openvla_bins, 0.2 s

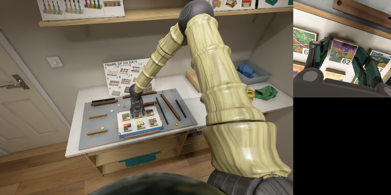R -66 121 962, 0 71 70, 97 -17 16, 68. Base. Head -24 44. Camera 1651, 0 -72 -70

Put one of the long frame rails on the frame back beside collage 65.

129 119 120 128 128 128 154 128 128 128 128 128
